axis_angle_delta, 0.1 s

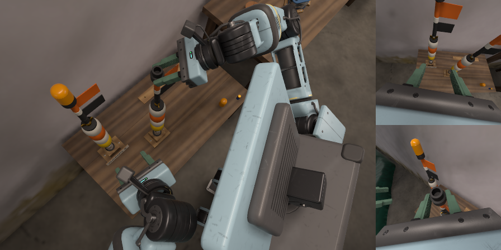R 532 -122 1187, 68 44 -58, 55 -84 1, 35. L 482 101 1127, 63 -31 -71, -44 -90 0, 60. Base. Camera 390 144 1698, 3 -33 -94, -89 -44 13

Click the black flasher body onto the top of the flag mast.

right position: 0.0 0.0 -0.2; gripper: 2.5
left position: 0.0 0.0 0.0
base: 0.0 0.0 0.0
